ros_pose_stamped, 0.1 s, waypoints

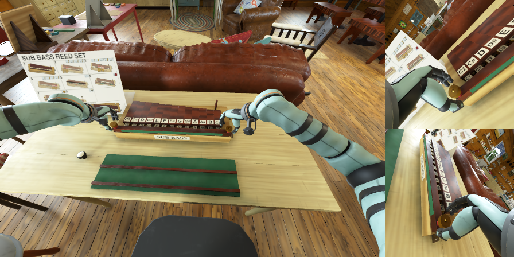R 507 -119 892, -1 -1 -100, 71 70 -1, 44, tips 13 11 105, 20 67 105, 5 68 105. L 500 368 896, 0 -1 -100, -100 -8 0, 44, tips 13 -11 104, 20 -68 105, 5 -67 105. Base. Camera 156 5 1332, 61 4 -79, 6 -100 -1
right_pose: {position: {x: 0.5072, y: -0.1193, z: 0.8919}, orientation: {x: -0.388, y: -0.922, z: 0.004, w: 0.003}}
right_gripper: {position: 0.0437}
right_thumb: {thumb_x: 0.0129, thumb_y: 0.0112, thumb_z: 0.1045}
right_index: {index_x: 0.0201, index_y: 0.0670, index_z: 0.1051}
right_middle: {middle_x: 0.0053, middle_y: 0.0681, middle_z: 0.1054}
left_pose: {position: {x: 0.4997, y: 0.3676, z: 0.8959}, orientation: {x: 0.735, y: -0.678, z: 0.002, w: 0.002}}
left_gripper: {position: 0.0441}
left_thumb: {thumb_x: 0.0128, thumb_y: -0.0111, thumb_z: 0.1043}
left_index: {index_x: 0.0197, index_y: -0.0681, index_z: 0.1052}
left_middle: {middle_x: 0.0050, middle_y: -0.0674, middle_z: 0.1048}
base: {forward: 0.0000, left: 0.0000, turn_left: 0.000}

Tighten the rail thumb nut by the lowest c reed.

right_pose: {position: {x: 0.5076, y: -0.1193, z: 0.8917}, orientation: {x: -0.372, y: -0.928, z: 0.005, w: 0.003}}
right_gripper: {position: 0.0397}
right_thumb: {thumb_x: 0.0129, thumb_y: 0.0143, thumb_z: 0.1045}
right_index: {index_x: 0.0201, index_y: 0.0640, index_z: 0.1051}
right_middle: {middle_x: 0.0053, middle_y: 0.0641, middle_z: 0.1054}
left_pose: {position: {x: 0.5006, y: 0.3674, z: 0.8956}, orientation: {x: 0.735, y: -0.678, z: 0.002, w: 0.002}}
left_gripper: {position: 0.0403}
left_thumb: {thumb_x: 0.0128, thumb_y: -0.0141, thumb_z: 0.1043}
left_index: {index_x: 0.0198, index_y: -0.0651, index_z: 0.1052}
left_middle: {middle_x: 0.0049, middle_y: -0.0644, middle_z: 0.1048}
base: {forward: 0.0001, left: 0.0001, turn_left: 0.000}
